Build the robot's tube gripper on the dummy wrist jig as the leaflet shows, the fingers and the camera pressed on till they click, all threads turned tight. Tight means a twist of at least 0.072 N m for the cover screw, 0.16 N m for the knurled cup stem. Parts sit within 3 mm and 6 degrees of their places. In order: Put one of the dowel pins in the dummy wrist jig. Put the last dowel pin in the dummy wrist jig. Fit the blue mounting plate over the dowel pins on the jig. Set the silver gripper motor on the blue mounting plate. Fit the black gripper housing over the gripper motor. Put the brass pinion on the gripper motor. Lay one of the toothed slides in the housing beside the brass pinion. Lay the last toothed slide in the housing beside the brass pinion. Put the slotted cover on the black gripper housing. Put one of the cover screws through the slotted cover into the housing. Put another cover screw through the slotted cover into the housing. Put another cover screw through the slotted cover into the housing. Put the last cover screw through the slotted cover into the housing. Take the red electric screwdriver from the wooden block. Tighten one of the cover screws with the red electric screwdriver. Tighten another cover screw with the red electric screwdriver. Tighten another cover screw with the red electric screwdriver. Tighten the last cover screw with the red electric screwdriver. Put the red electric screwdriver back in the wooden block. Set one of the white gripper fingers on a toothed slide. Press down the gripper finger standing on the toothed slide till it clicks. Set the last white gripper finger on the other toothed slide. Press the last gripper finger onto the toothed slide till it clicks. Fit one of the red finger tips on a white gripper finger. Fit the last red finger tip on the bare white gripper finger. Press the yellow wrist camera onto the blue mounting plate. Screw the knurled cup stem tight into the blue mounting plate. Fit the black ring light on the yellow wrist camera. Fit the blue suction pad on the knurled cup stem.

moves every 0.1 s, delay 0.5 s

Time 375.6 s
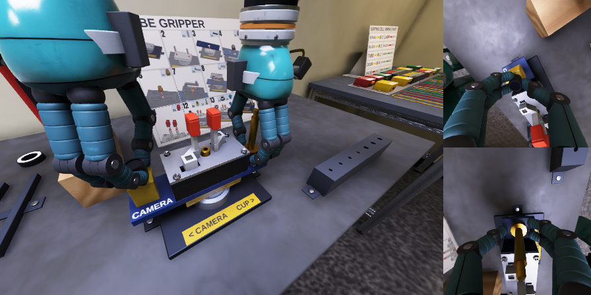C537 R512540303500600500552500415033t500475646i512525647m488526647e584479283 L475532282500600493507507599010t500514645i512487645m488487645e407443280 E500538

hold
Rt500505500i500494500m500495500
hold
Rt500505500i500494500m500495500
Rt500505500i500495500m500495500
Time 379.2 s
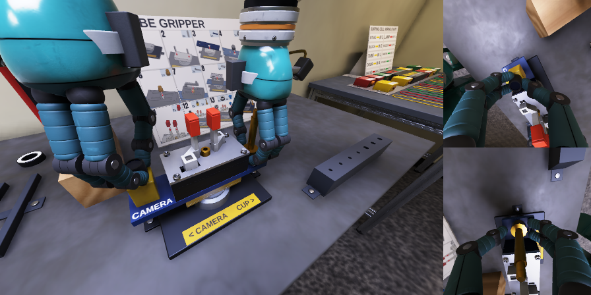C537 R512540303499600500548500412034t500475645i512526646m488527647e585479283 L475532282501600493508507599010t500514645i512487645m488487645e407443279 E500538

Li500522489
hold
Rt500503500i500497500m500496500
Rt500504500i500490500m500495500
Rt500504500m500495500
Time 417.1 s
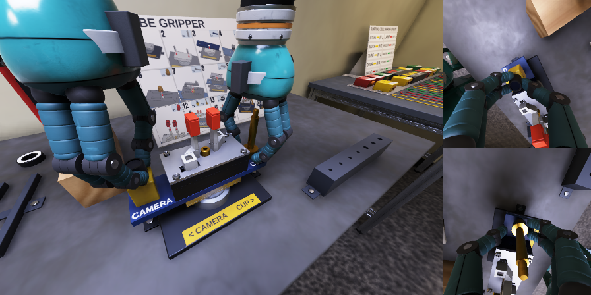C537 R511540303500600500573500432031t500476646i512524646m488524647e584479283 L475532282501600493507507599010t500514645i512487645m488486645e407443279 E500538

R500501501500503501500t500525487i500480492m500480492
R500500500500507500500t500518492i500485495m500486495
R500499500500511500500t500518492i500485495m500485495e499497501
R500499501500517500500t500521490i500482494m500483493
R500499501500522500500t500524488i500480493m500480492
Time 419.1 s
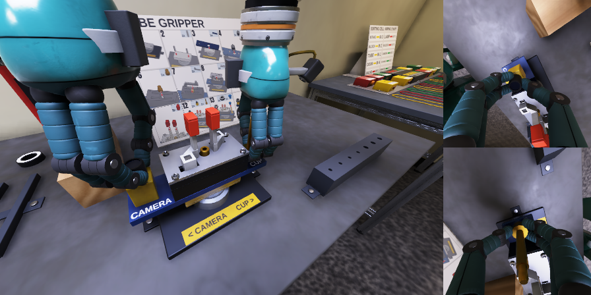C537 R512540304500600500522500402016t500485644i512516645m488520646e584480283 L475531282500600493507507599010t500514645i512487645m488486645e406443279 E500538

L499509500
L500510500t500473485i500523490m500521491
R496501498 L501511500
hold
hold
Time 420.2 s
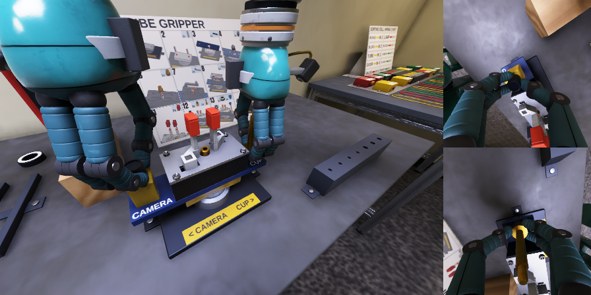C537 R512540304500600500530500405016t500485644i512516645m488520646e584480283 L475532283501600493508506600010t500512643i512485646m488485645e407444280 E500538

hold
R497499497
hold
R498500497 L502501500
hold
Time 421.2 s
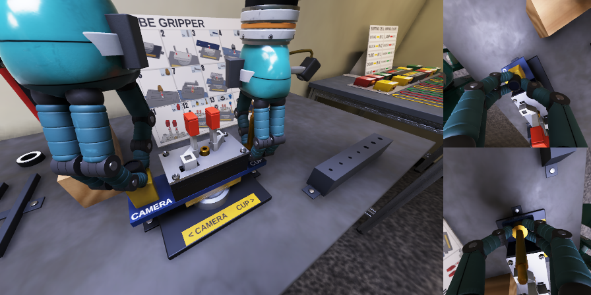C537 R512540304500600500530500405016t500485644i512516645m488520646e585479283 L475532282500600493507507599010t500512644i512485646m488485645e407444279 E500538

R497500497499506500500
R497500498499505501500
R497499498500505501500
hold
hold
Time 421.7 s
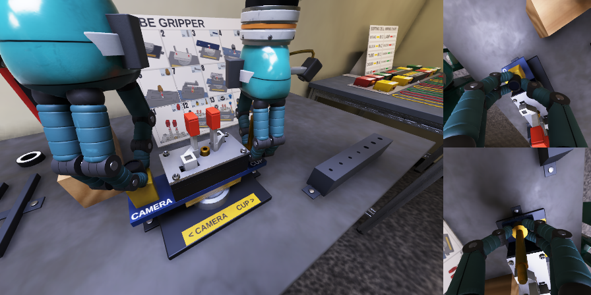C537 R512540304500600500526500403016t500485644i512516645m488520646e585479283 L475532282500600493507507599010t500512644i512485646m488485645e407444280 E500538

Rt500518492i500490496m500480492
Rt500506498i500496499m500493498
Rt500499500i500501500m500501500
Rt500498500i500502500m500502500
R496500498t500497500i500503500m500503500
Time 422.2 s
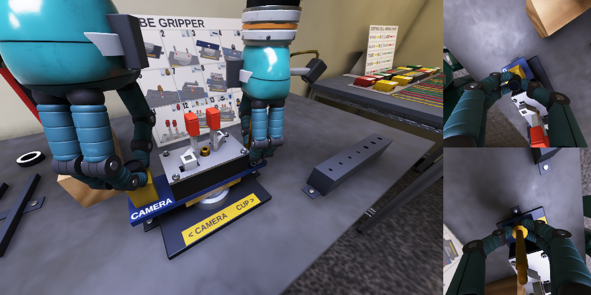C537 R513540303500600500518500402015t500485644i512515645m488520646e585480283 L475532282500600493508507599010t500513644i512485646m488485645e407444280 E500538

Rt500497500i500504500m500504500
Rt500492500i500508500m500507500
Ri500509500m500509500
Rt500494501i500506501m500509501
Ri500502501m500510501
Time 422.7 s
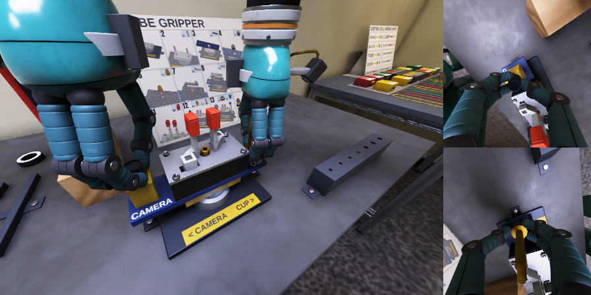C537 R513540303500600500518500402020t500482645i512517646m488521646e585480283 L475532282500600493508507599010t500513644i512485646m488485645e407444280 E500538

hold
Rm500510500
hold
Rm500507500
Rm500507501
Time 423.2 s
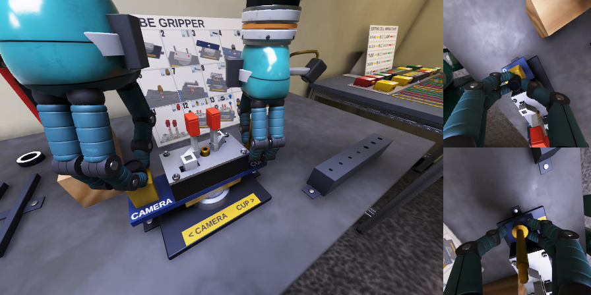C537 R513540304500600500518500402033t500474645i512526646m488524646e585480283 L475532282500600493507507599010t500513644i512485646m488485645e407444280 E500538

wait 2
R496500496500493500500t500501500i500499500m500498501
R496500495500485500500m500497501
R497500496500479500500m500501500
R498501496500474500500t500506498i500495499m500498499
R499501497500472500500t500501500i500499500m500498500
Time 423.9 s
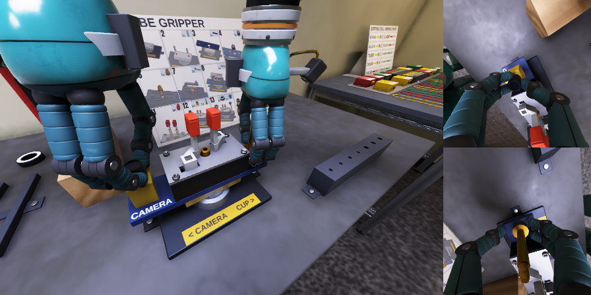C537 R512540304500600500518500402037t500473646i512526647m488529646e585480283 L475532282500600493508507599010t500513644i512485646m488485645e407444280 E500538

R500500499500473500500
R501500500500480500500
R501500500500488501500
R500500500500494501500t500499500
hold
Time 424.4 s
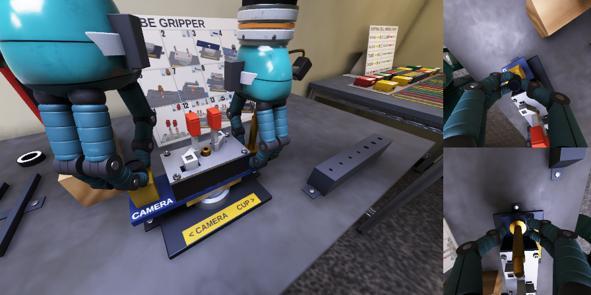C537 R511540302499600500551500414032t500476645i512523646m488527646e584479283 L475532282501600493508507599010t500513644i512486646m488485645e407444280 E500538

hold
hold
Rt500503500i500497500m500496500
Rt500508500i500493500m500493500
Rt500508498i500494499m500494499
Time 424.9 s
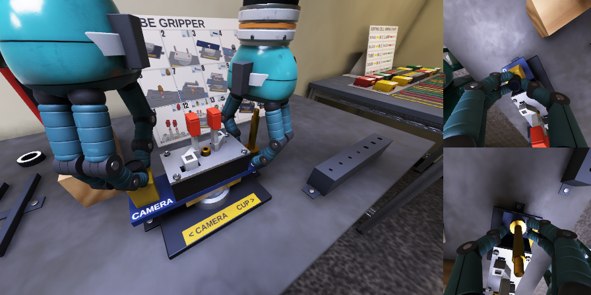C537 R511540302499600500573501431032t500475646i512524646m488525647e585478283 L475532282501600493508507599010t500513644i512485646m488485645e407444280 E500538

R500500500500501500500t500517493i500487495m500487495
Rt500525487i500479491m500481491
Rt500525487i500478491m500481492
R501499500500501500500t500523489i500476491m500488496
R501499500500503500500t500524488i500475490
R501499501500506500500t500521490i500477491m500494498
R501499501500510500500t500517493i500480493m500497499
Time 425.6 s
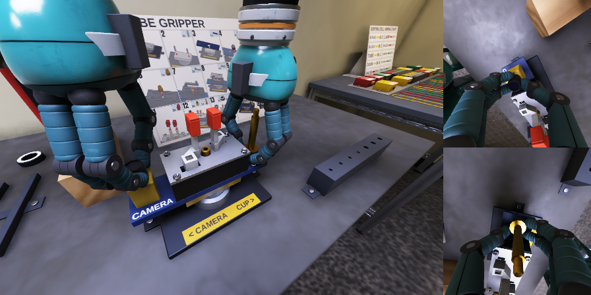C537 R511540302499600500572501431020t500482644i512520646m488517645e585479283 L475532282501600493507507599010t500513644i512485646m488485645e407444280 E500538

R501499501500516500500t500518492i500479493m500496499
R501499501500520500500t500521490i500477491m500493497
R501500500500522500500t500524488i500475490m500490496
R502500501500523500500t500524487i500473488
R502500500500521500500i500473488
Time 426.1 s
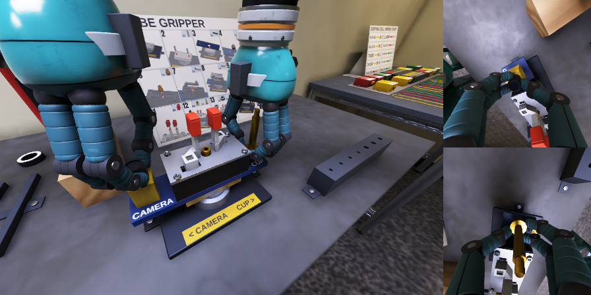C537 R511540302499600500568501427013t500484643i512520646m488508643e584479283 L476532282501600493507507599010t500513644i512485646m488485645e407444280 E500538

R501500499500518499500e499498500
R500500499500512499500
hold
R500501498501507497500i500474489m500489495
hold
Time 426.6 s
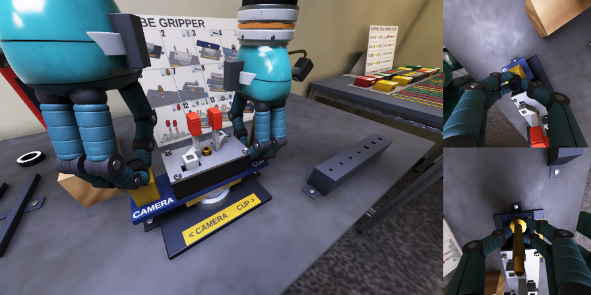C537 R511540302499600500540500408012t500485644i512520646m488508642e585480283 L475532283501600493508507599010t500513644i512486646m488486645e407444280 E500538

hold
Rt500519491i500480493m500492497
Rt500507497i500493498m500497499
Rt500499500i500501500m500501500
Rt500498500i500502500m500502500
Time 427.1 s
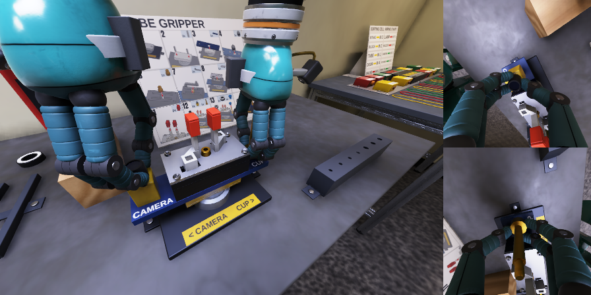C537 R511540302496600500529501404013t500484644i512519646m488509643e586480282 L475532283500600493508507599010t500513644i512486646m488486645e407444279 E500538

Rt500498500i500503500m500504500
Rt500497500i500504500m500506501
Rt500493501i500506500m500515503
Rt500493501i500507500m500519504
Ri500506500m500523505
Ri500505500m500525505
Ri500500501m500527505
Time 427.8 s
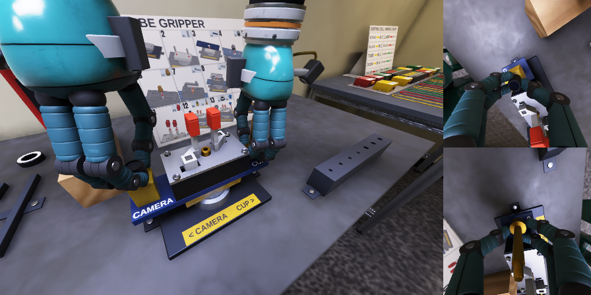C537 R511540302496600500528501404018t500481644i512522646m488509642e586480282 L475532283500600493508507599010t500513644i512486646m488486645e407444279 E500538

Ri500497500m500527504
Rm500519501
R497500498500501499500m500511501
Rm500507501
Rm500504501
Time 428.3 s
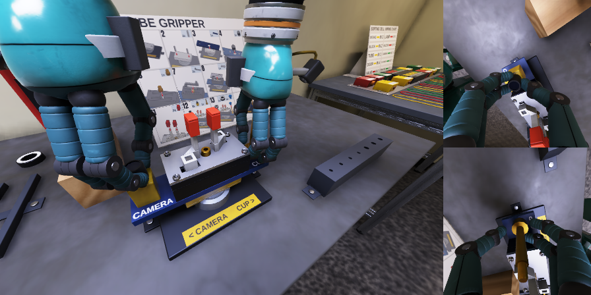C537 R512539303496600501526502403031t500474645i512529646m488515643e586480282 L475532282501600493508507599010t500513644i512486646m488486645e407444279 E500538

Rm500501500
Rm500499500
R497501498500498500500t500502500i500497500m500496499
R499500499500495500500m500495499
R501500500499491501500i500498500m500494499
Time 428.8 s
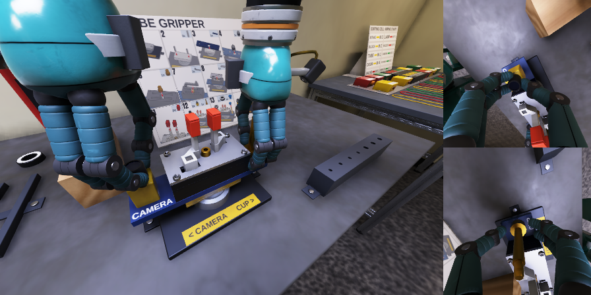C537 R512540303499600501523501403041t500473645i512527646m488536648e585479282 L475532282500600493508507599010t500513644i512486646m488486645e407444279 E500538

R501500501499486501500
R500501501500483500500m500495500
R500501500500481500500m500495500
R500500499500481500500m500499500
R500500500500483500500t500504499i500497499m500498499
R500500500500485500500t500500501i500500501m500499500
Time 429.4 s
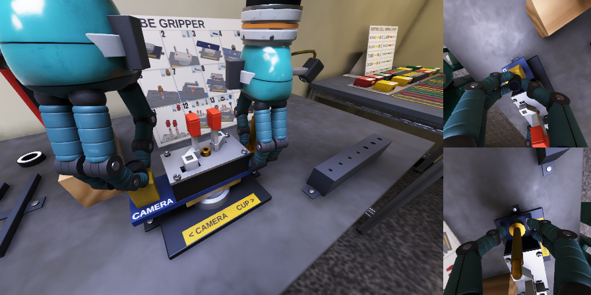C537 R512540302499600500530500405036t500475645i512524646m488531647e585479283 L475532282501600493508507599010t500513644i512486646m488486645e407444280 E500538

R500500500500488500500t500502500i500498500m500497500
R500500500500492500500t500498501i500501501m500498501
hold
Ri500501500
Rt500499500
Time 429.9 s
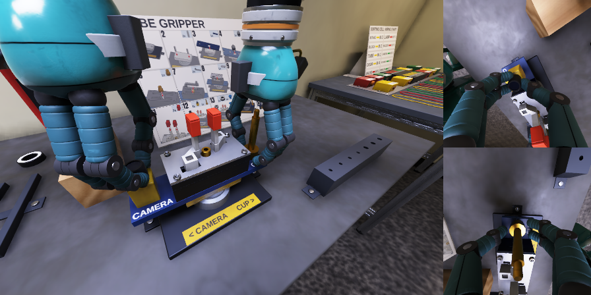C537 R512540303499600500560500420032t500476645i512524646m488526646e585478283 L475532282500600493508507599010t500513644i512486646m488486645e407444280 E500538

hold
Rt500506500i500495500m500494500
Rt500506500
Ri500495500m500494500
Rt500505500i500495500m500494500
Rt500504499i500498499m500497499
Rt500516493i500489496m500489495
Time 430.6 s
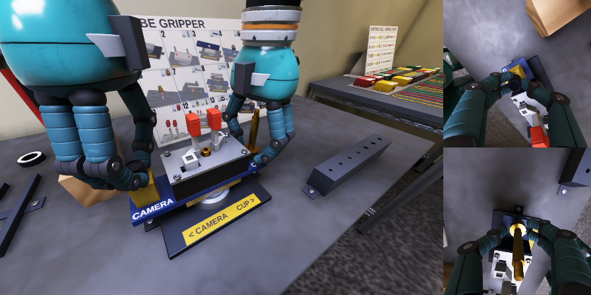C537 R512540303499600500570500429032t500475646i512524647m488524647e585478283 L475532282501600493508507599010t500513644i512486646m488486645e407444280 E500538

Rt500526487i500481492m500481491
R500500500500501500500t500527486i500480492m500480491
R500499500500502500500t500528485i500479491m500479491
R501499500500504500500t500528484i500478490m500478490 Lt500473484i500522490
R501499500500507500500
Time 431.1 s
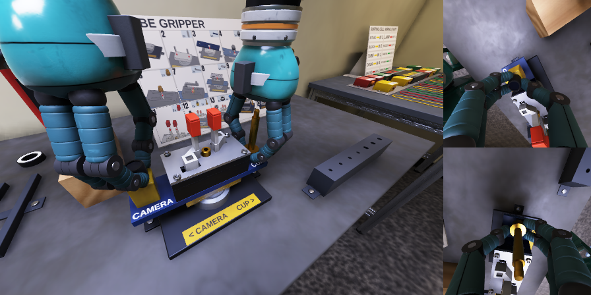C537 R512540303499600500570500429020t500481646i512518647m488517647e585478283 L475532282501600493508507599010t500513644i512486646m488486645e407444280 E500538

R501499500500510500500
R500499500500512500500t500528485
R500499500500513501500m500477490
R501499500500514501500
R500499500501513500500
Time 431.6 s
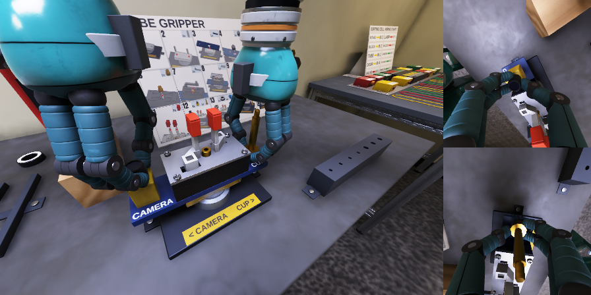C537 R512540303499600500567500425016t500483645i512517646m488516646e585478283 L475532282501600493508507599010t500513644i512486646m488486645e407444280 E500538

R500499500500509500500
R499499499500505500500
hold
hold
Rt500518492i500488495m500485494
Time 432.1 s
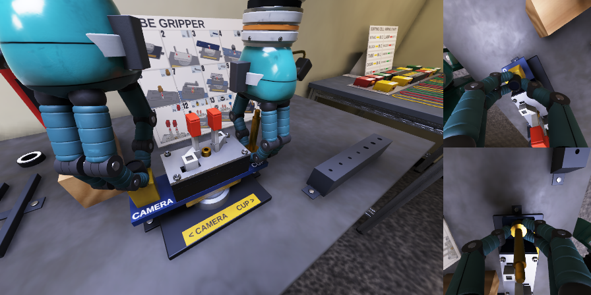C537 R512540303499600500549500413016t500483645i512516646m488517646e585479282 L475532282500600493508507599010t500513644i512486646m488486645e407444279 E500538

Rt500503499i500498499m500497499
Rt500499500i500501500m500501500
Rt500498500i500502500m500502500
R499500499t500497500i500503500m500503500
Rt500496500i500504500m500505500
Rt500495500i500505500
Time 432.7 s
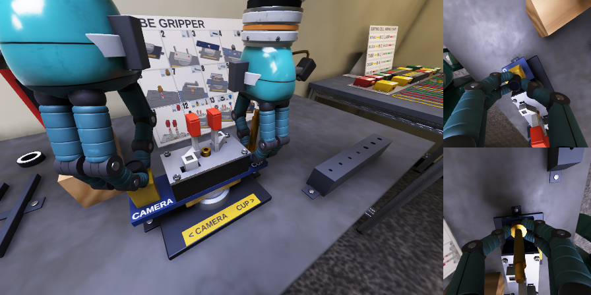C537 R513540303499600500544500410016t500483645i512515646m488517646e585479282 L475532282500600493508507599010t500513644i512486646m488486645e407444279 E500538

Ri500505500
Rt500498500
Ri500501501
hold
hold
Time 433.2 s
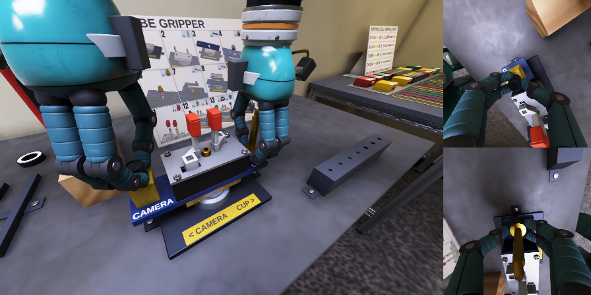C537 R512540303499600500543501410025t500479645i512520646m488521647e585479283 L475532282501600493508507599010t500513644i512486646m488486645e407444280 E500538

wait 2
Rt500499501i500501500m500501500 Lt500483491i500514495m500513495
R500497500 Lt500497499i500503500m500502500
R500488500t500499500 Lt500501500i500499500m500499500
R501478500 L501501500t500502500i500498500m500498500
R501465501 Lt500503500i500497500m500497500
R501453501 Lt500507500i500494500m500494500
R507445499500503500500 Lt500510501i500492500m500492500
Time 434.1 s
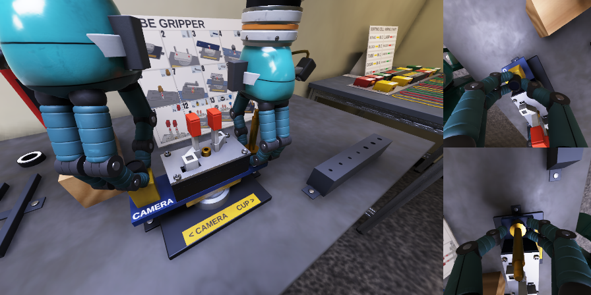C537 R512540303499600500543501410032t500475645i512524647m488524647e585479283 L475532282501600493508507599010t500513644i512486646m488485646e407444280 E500538

R517444496500506500500 L500499500t500510502i500493500m500494501
R533451492500511500500e528469488 L500489500t500505501i500497500
R547461488499516499500 L499479498
R556469485499518499500 L494472488
R559475485499518500500 L485470477500498500500
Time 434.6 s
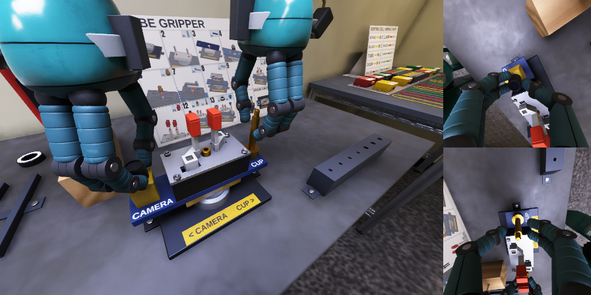C537 R513524303499600501543501410034t500474645i512525647m488525647e586471283 L476532282501600493508507599018t500517644i512481646m488482646e407444280 E500538

R561479485499518500500 L468472472500492500500
R561482484499518499500 L453477472500486500500e453483455
R560485484499518499500 L443485481501482501500
R559489484499518499500 L438494492501479501500
R553493486499517499500 L436503501500478501500
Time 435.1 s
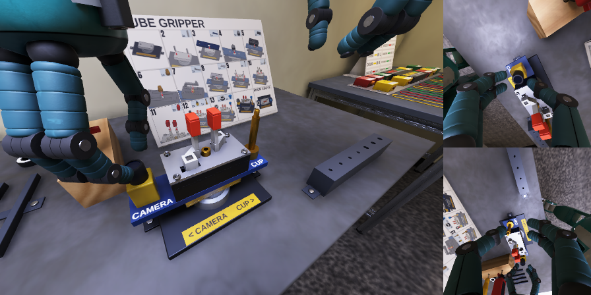C537 R532499297499600501521501402034t500474645i512525647m488525647e603456275 L474524280501600493507507599033t500525645i512476646m488476647e404439277 E500538

R544496489499515499500 L437508509500479501500
R532502493499511499500 L439512516501480501500
R520506496500507500500 L440515522501480501500
R510505498500504500500 L443518526501479502500
L446521531501480502500
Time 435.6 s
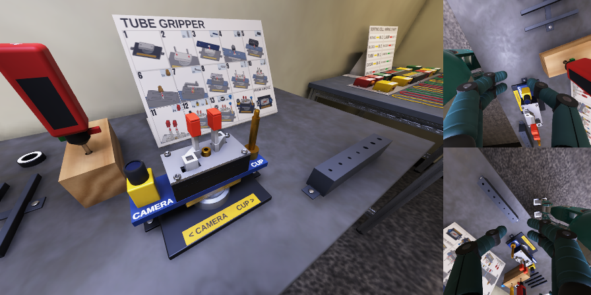C537 R566490289499600500486500401034t500474645i512525647m488525647e627450248 L448514270502600496480505598033t500525645i512476646m488475647e378434251 E500538

L450523536501480502500
L455525540502481502500e503503517
L464526545502482502500
L473526548501483502500
L485525546501487501500
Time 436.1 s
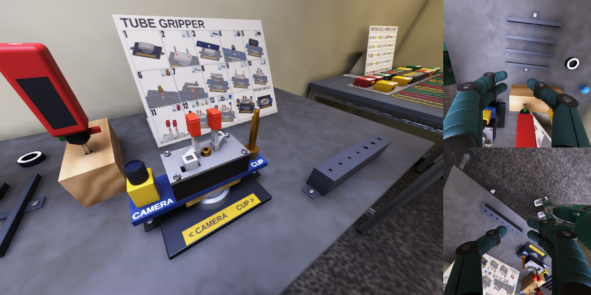C537 R582490284499600500468500405034t500474645i512525647m488525647e633446231 L415521279502600498443503582033t500525645i512476646m488475647e365441227 E500538

L495521541501492501500
L502516530501496501500
L505511519
L504505509
hold
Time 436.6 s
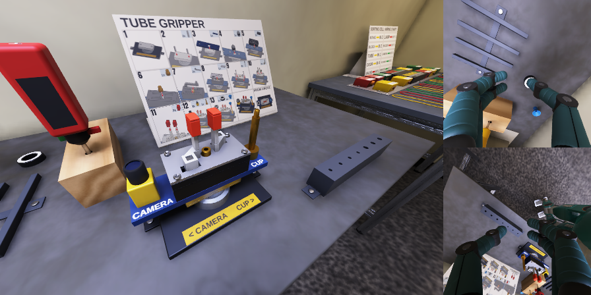C537 R582490284500600500468500405034t500474645i512525647m488525647e633446232 L392534301501600499418501557033t500525645i512476646m488475647e368444238 E500538

hold
L500506500t500505500i500496500m500496500
R500501500 L500513500t500511500i500489500m500489500
L501518500
L501520501t500507500
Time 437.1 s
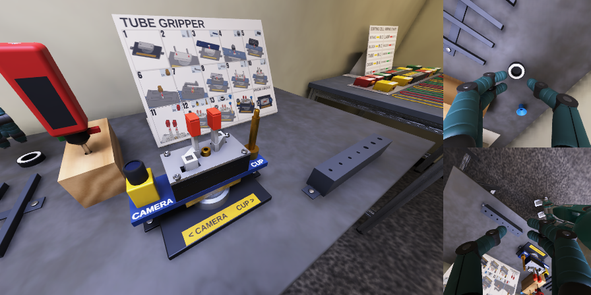C537 R582490284500600500468500405034t500474645i512525647m488525647e633446232 L391542315500600500414500551033t500525645i512476646m488475647e373449251 E500538

L500520501
L500519501
L500515500e503504506
Re499496499 L500511500
L500505500
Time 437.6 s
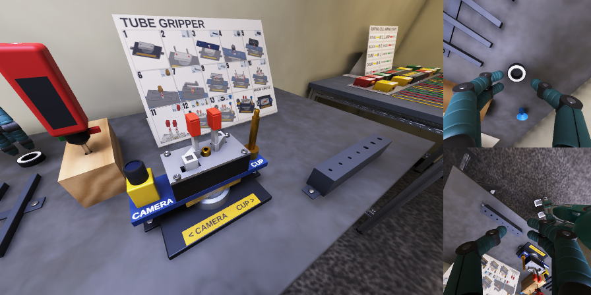C537 R582491284500600500468500405034t500474645i512525647m488525647e633446232 L392547315500600500414500551049t500534645i512468647m488468647e373452253 E500538

hold
hold
hold
Lt500496500i500504500m500504500
L499502499t500488500i500511500m500512500
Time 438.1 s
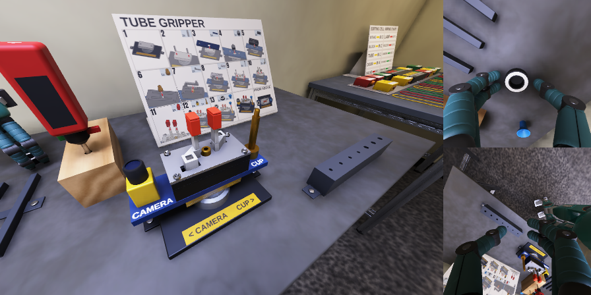C537 R582491284500600500468500405034t500474645i512525647m488525647e633446231 L392556315500600500414500551054t500536645i512465646m488465647e375455256 E500538

Lt500496500i500503500m500503500
Lt500492498i500507499m500508499
L499502499t500487497i500511498m500511498
Lt500487497m500512498
Li500510498
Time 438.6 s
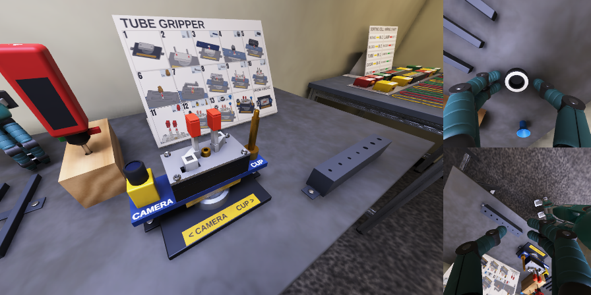C537 R582491284500600500468500405034t500474645i512525647m488525647e633446231 L392556316500600500414500551052t500535645i512466646m488466647e375455256 E500538

Lt500489497i500511498m500508498
hold
L499499499
L499495499i500511498
L500491500
L500488500
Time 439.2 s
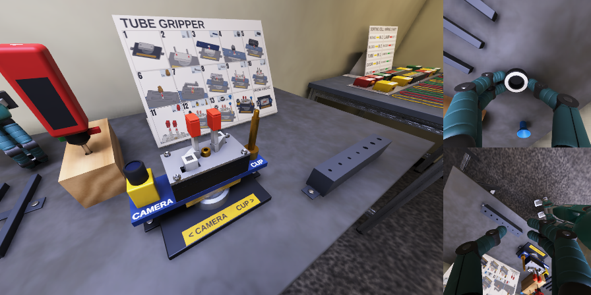C537 R582491284500600500468500405034t500474645i512525647m488525647e633446231 L392557315500600500414500551033t500525644i512474646m488475646e375455256 E500538

L500486500
L500486500
R500500500 L500491500
hold
hold
hold
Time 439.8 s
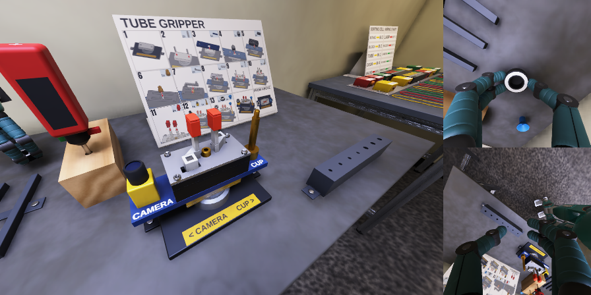C537 R582491284500600500468500405034t500474645i512525647m488525647e633445231 L392552315500600500414500551033t500525645i512474646m488475646e374454255 E500538

L498496492
L497491482
L499485471500503500500
L504481463500507500500
L514478458499511500500
L525477456499515500500
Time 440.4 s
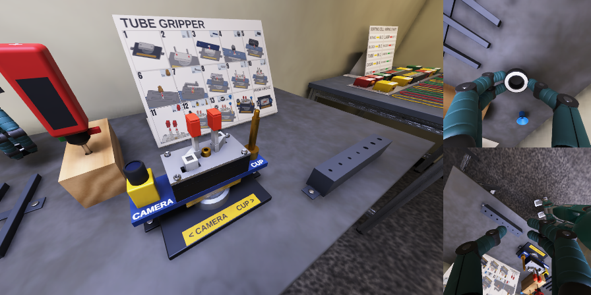C537 R582491284500600500468500405034t500474645i512525647m488525647e633445231 L392549315500600500414500551033t500525645i512474646m488475646e374452253 E500538

L534477458499517500500
L541479461499518500500
L547481465499518500500
L550483470499518500500
L553485474498519500500e509492522
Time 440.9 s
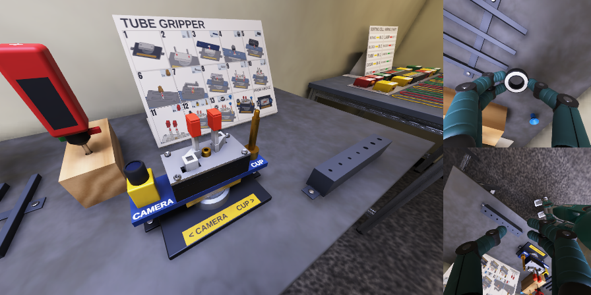C537 R582491284500600500468500405034t500474645i512525647m488525647e633445231 L394540298499600500419499559033t500525645i512474646m488475646e367446238 E500538

L552487478498518500500e514489531
L536492487499512499500e513494525
L520496494499506499500
L512499497499504499500
L511498498500504499500
